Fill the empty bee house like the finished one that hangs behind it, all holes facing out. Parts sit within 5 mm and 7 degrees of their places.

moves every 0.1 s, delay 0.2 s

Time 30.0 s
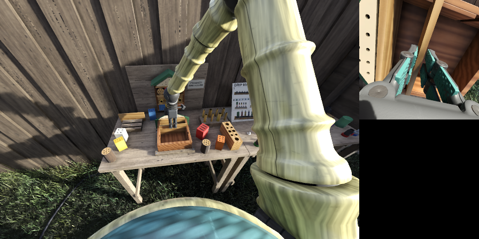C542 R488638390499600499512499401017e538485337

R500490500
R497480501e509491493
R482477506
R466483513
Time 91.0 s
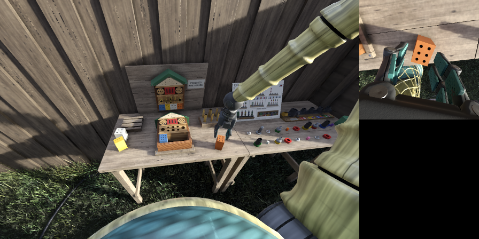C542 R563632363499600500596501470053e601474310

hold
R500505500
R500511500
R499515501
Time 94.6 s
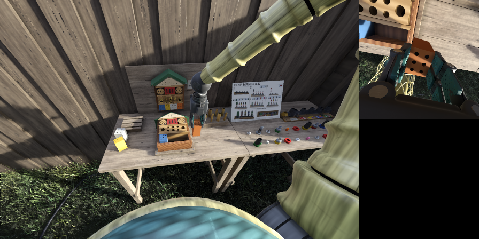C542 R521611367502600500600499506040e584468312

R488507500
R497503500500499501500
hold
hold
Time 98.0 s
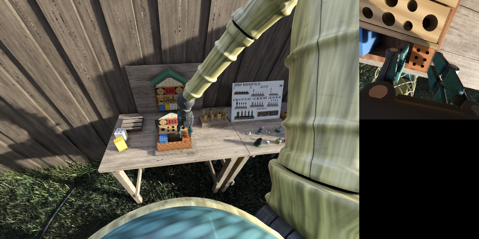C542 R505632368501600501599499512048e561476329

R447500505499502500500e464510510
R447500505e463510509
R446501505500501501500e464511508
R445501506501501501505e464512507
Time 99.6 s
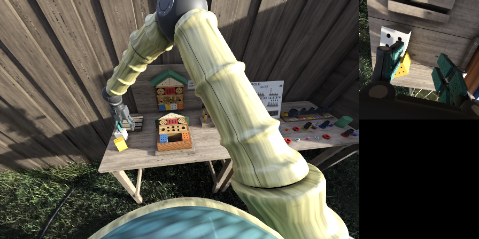C542 R414631378501600499600499503066e499500337

R489504501
hold
R500500500
hold
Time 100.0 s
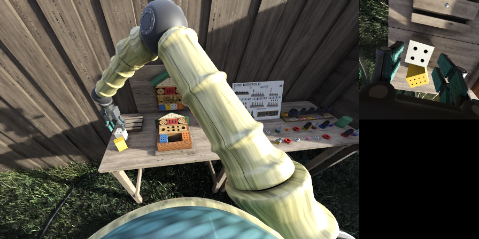C542 R402633379501600499600499502066e491506337

R500501500
R500508500
R500516500
R500519500
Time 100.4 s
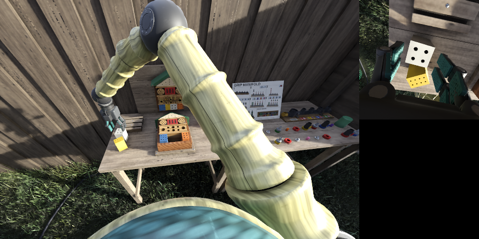C542 R402633379500600499600500502066e491507337

R500517501e498510505
R501510500
R501504500
hold
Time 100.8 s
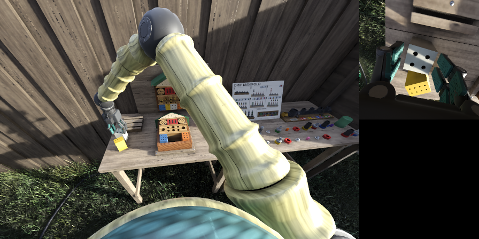C542 R402640379500600499600500502066e489511338

R500500500500500500473
hold
hold
hold
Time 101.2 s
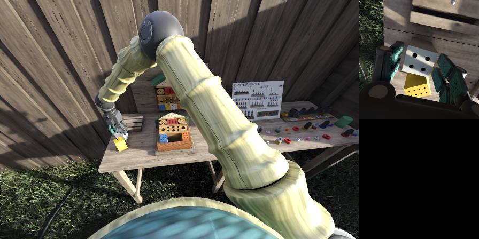C542 R402641379500600499600500502060e489511339

hold
hold
R500490499
R500479500500498500500
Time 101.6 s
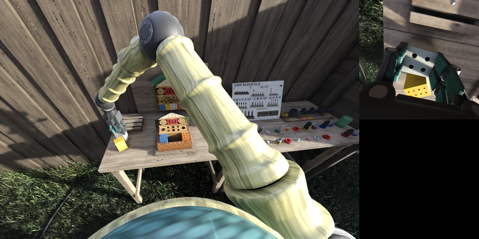C542 R402641379500600499600500502052e489511339

R500466500500492500500
R500459499500487500500e517483498
R501456499500484500500e520483499
R504460499500482500500e521484500
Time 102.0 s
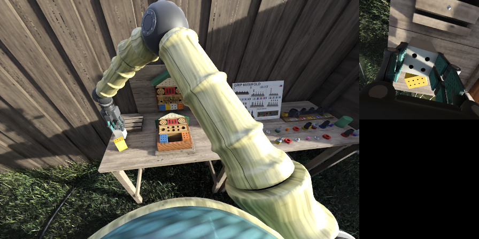C542 R402628379500600500599500512052e493505337

R511467498500481500500
R519474497500482500500
R528483496500482500500
R535489495500482500500
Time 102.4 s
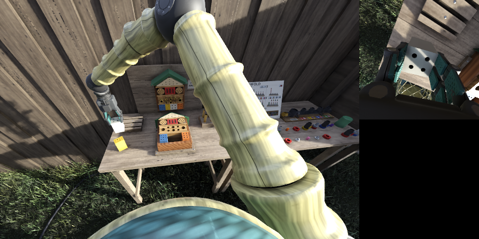C542 R406615379500600500593500536052e501499337

R541495494499482500500e540489508
R543497494499483499500e543491508
R545500494500482499500e543492507
R544500493500482500500e542493505
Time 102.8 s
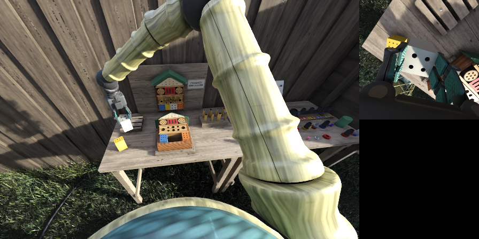C542 R424610376500600501578500562052e521492340

R544499493500482500500e543494504
R544499493500483499500e543496504
R545500494499482499500e543497503
R544500494499482499500e543498501
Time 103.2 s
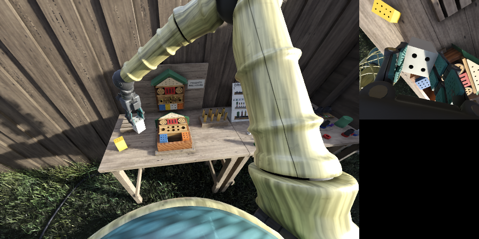C542 R443610373500600502559499581052e540489341

R544499493500482499500e545499500
R544499493500482499500e546500499
R544499493500482500500e546502498
R544499494500483500500e547503496
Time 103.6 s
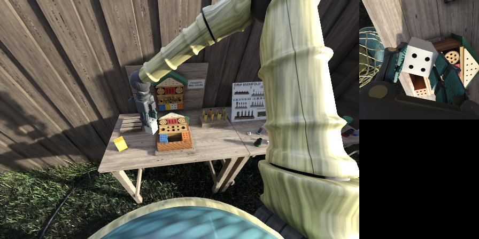C542 R463611371500600502534498594052e559488341

R544499494500483499500e547505495
R544500493499482499500
R543501493499482499500
R541502494500484499500
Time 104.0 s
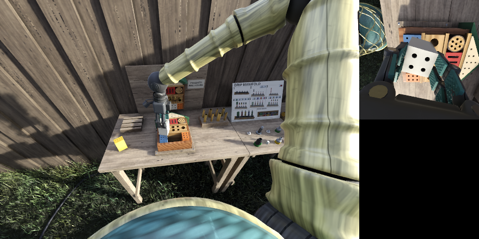C542 R479610368500600502512498599052e575489340

R531505496500488499500
R519508497500492499500e520509500
R508506499500496499500e509506502
R502502500
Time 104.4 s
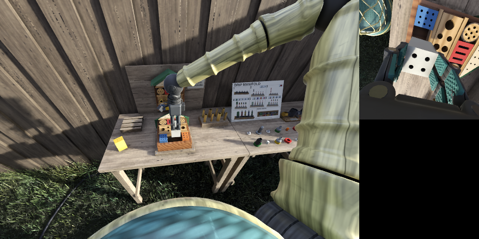C542 R496613366500600502489498599052e595494337

R500499499500500500500
R499499499
R499500500
R500505500
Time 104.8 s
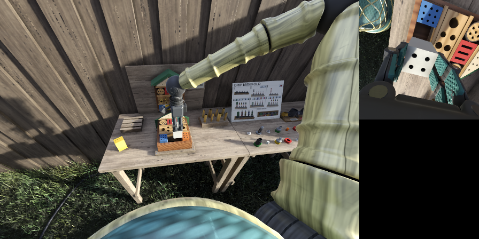C542 R496614366500600502488498599052e595494337

R500510500
R500514500
R500517500
R500520500
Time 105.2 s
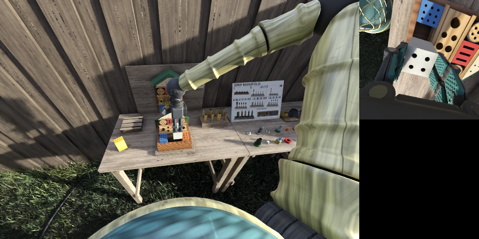C542 R496618366500600502488498599052e594495338

R500522500e494510510
R500526499e494513512
R501528499e492512512
R501522500e492508509
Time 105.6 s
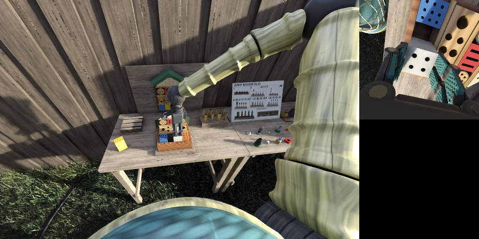C542 R497626366500600502488498599052e592498341

R500513500499500500500
R500505499
hold
hold
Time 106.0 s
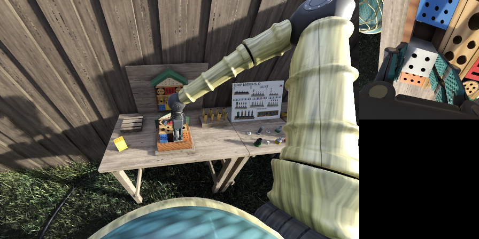C542 R497635366500600501488499599052e589502346

hold
R499499499500500500510
R500499499500500500508
hold
R500500500
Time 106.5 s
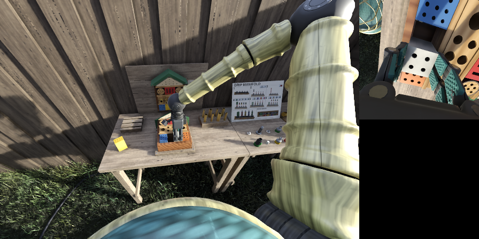C542 R497635366500600502488499599052e588502345

hold
hold
hold
R496492499500502500500
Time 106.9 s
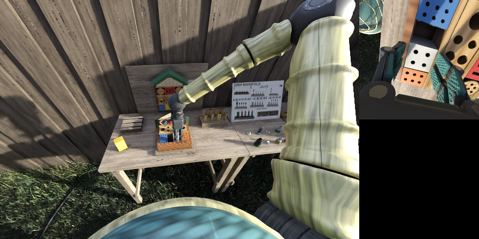C542 R497635366500600501488499599060e589502345

R489486499500506500500
R472489498500511500500
R454495498500516500503e454492508
R444499498500518500500e444495509
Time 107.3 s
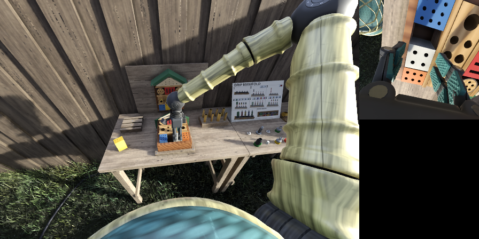C542 R495631366500600501492499600060e587500344

R443500497500518500500e442496507
R446500496500518500500e444497504
R445499497500518501500e444498502
R444500497500518501500e446500499
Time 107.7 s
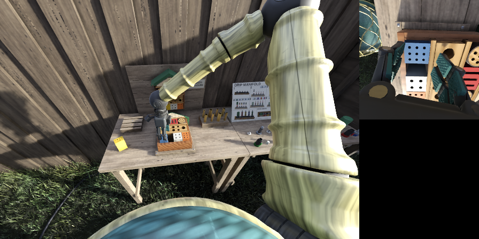C542 R474630365501600501517499599063e565497348

R443500497500518501500e446502498
R444501497500518500500e447504496
R445500497501517500503e449504494
R444500497501517501500e450506493
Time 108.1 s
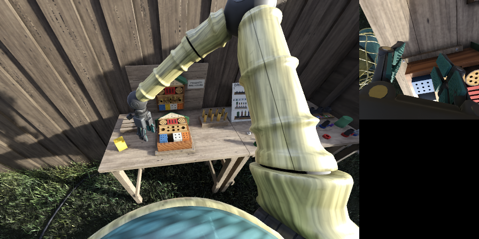C542 R449630364501600500543499590063e541497348

R445500497500518501500e452507492
R446500497500518501500e452509490
R448501498501517501500e455510489
R460504498501514501500
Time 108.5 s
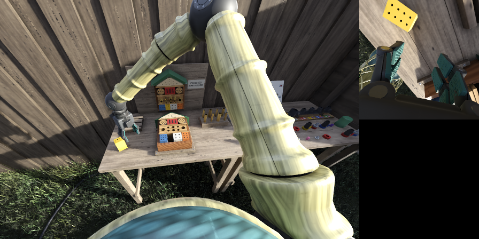C542 R425630362501600500566499575066e518500345

R476506499500510500500
R490504500
R498501501500501501500
hold
